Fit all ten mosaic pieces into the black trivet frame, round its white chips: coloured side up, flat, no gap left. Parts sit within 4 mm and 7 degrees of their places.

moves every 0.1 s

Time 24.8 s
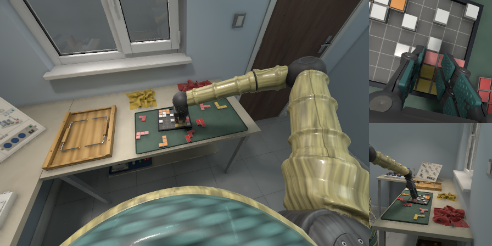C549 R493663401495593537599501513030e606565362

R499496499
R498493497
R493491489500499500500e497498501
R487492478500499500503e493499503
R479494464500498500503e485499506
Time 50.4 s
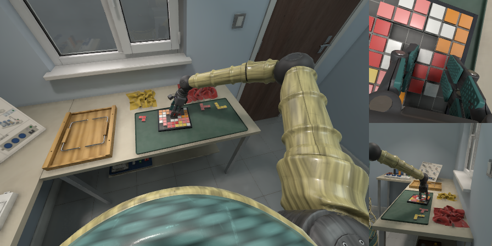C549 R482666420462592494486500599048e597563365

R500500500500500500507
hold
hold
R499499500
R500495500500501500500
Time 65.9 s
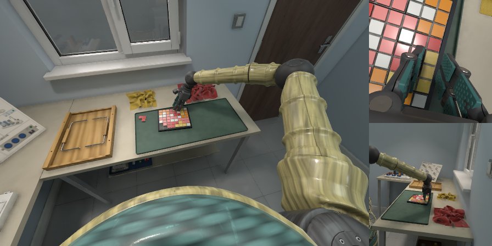C549 R487663430457590494486500599030e600568364

hold
R500499499
R499496499
R497493499
R488492497500501500500
R477493493500502500500e488495504
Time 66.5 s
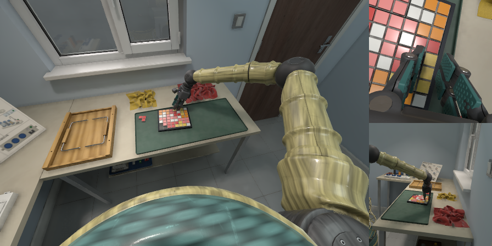C549 R486662430457590494486500599030e599566365

R463494489500502499500e478494507
R453496486500503499503e470493509
R447497485500503500500e464493510
R448498486500503500500e462492509
R448499486500504500500e460492508
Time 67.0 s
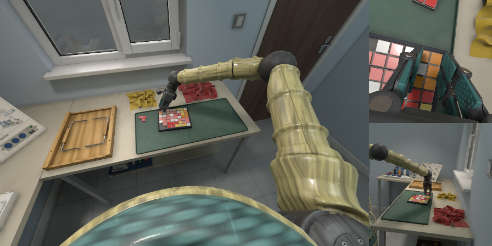C549 R464659424457590496491500600033e582563370

R448500485501504500500e460495507
R448501484501504500500
R449501485500503500500
R453502486500503500500e459497503
R460503489500503500500e466498501
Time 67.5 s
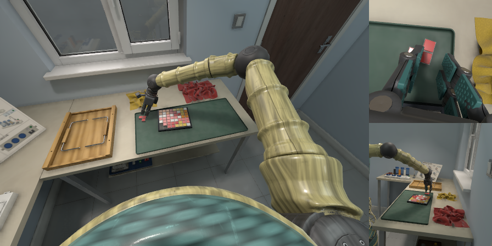C549 R434660415458591499498500600033e560560373

R475502493e479499500
R489501497501501500500e490500500
hold
hold
hold
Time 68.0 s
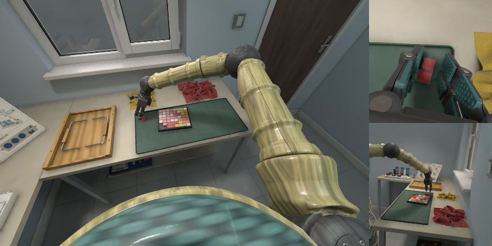C549 R427660414458591501500500600033e553560373

hold
R495505500
R492511500499501500500
R492514500
R495512500500500500500
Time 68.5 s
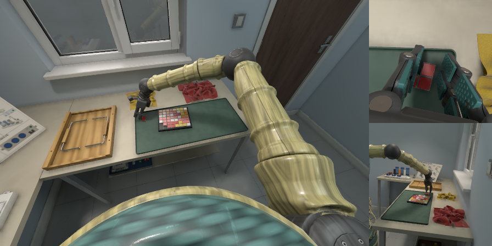C549 R424664413458591500501501600033e550562373

R498507500
R499504500500500500481
hold
R500501499
hold
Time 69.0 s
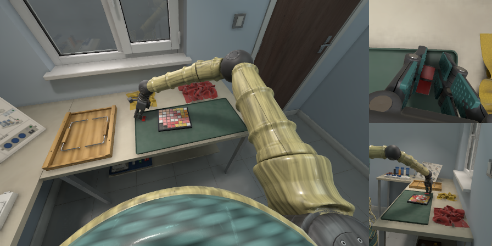C549 R424667414458591500501501600023e549564373

R500499499500500500490
R500493500500500500490
R501487500501502500500
R504483498501508500500
R508483496500516500500e503469496
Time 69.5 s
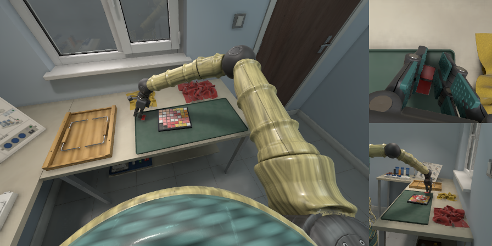C549 R424662413458591503506500600023e550558372

R512487494499523500500e499459493
R515491493500527500500e490450489
R515494492500528499500e479444484
R514496492500528499500e469446481
R515497493500528499500
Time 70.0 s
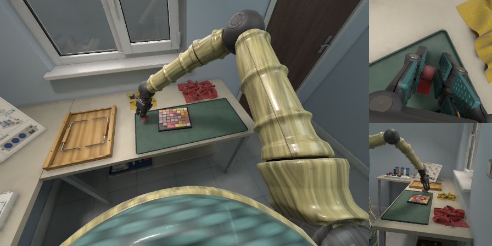C549 R432658410464591522552500585023e542532366

R515499493500528499500
R515499493500528500500e462463476
R515499492500528500500e468472479
R517500492499531499500e471479482
R519500491499535499500e473484484
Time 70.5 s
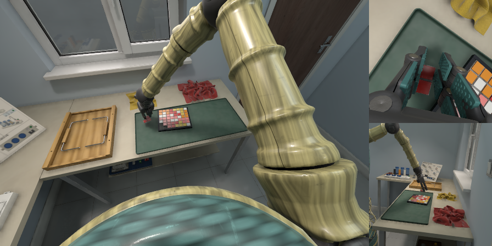C549 R441658406480591537588500547023e523513354

R520500489500537500500e477488486
R521500489500538500500e479492488
R521500489500539499500e481495490
R521500488500539499500e484498493
R520500488499539500500
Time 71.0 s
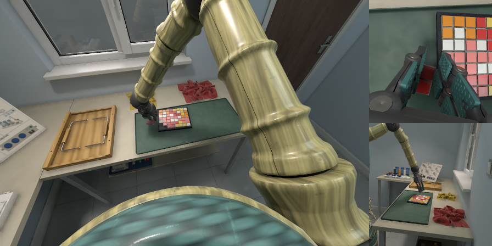C549 R453658400509590542598500479023e513509348

R520500488499539500500
R521501488499539500500e493504499
R521501487499539499500e497505502
R521502487499539499500e500506504
R521503487499539500500e502507505
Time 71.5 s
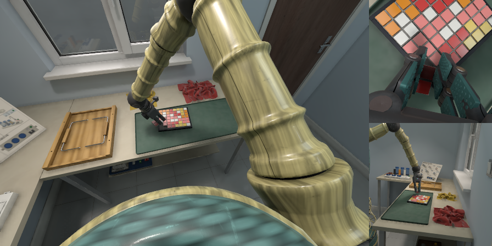C549 R464658394534591525559500419023e510510347

R519504488499536500500e505507506
R516503490499532500500e507506507
R510503492500522500500e505505505
R505502496500511500500e503503503
R502503498
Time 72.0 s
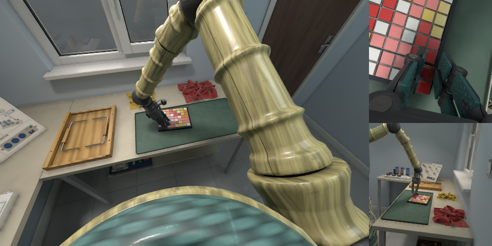C549 R471659390542591507515500401023e512512350

R500504499
R500505500500500500500
hold
hold
hold
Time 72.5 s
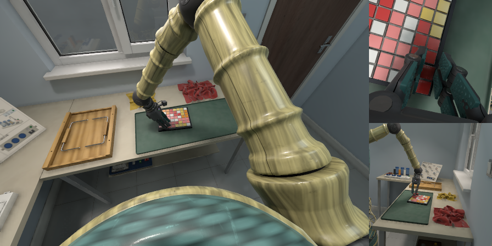C549 R472661390542591506514500401023e511513350

R500500500500501501500
R501501501
R501504501
R501506500
R500505500
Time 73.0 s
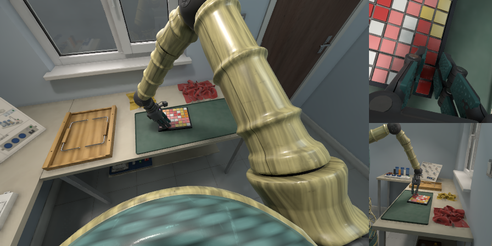C549 R472663390541591506513500401023e511514351

hold
R500500500
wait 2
R499500500500500500510
R500500499500500500507
R500500499
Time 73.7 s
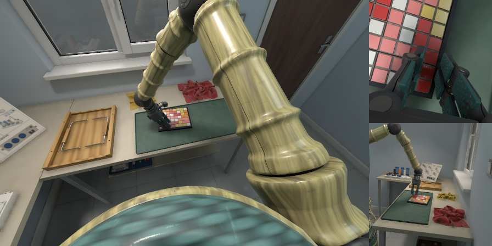C549 R472663390541591506513500401030e511515351

hold
R500498500
R500494500
R500488500501500500500
R503480499502500501500e508484493
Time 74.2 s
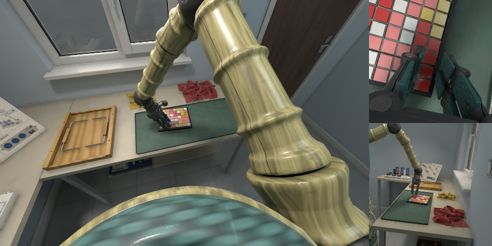C549 R472661390541591506513501401030e511513350

R508474498504499501529e511475489
R518468497508498503500e512461478
R526463495512497505540e513450468
R530459493514497508540e518445461
R532458493514497510521e519446456
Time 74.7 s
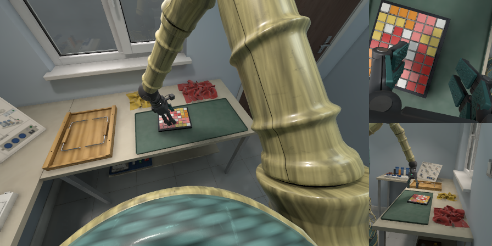C549 R483643388533591524517519403085e519491336

R529462493511497510500e509451450
R525469494508497510500e493459448
R515481496504498507500e488475463
R506492498
R502500501500500500500
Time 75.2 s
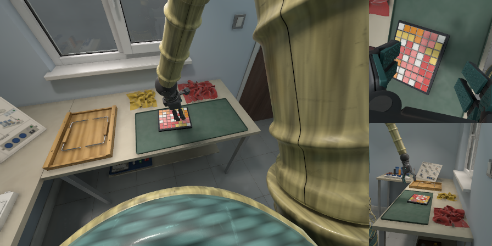C549 R493629385518591537517534407095e518473316

hold
hold
hold
hold
hold
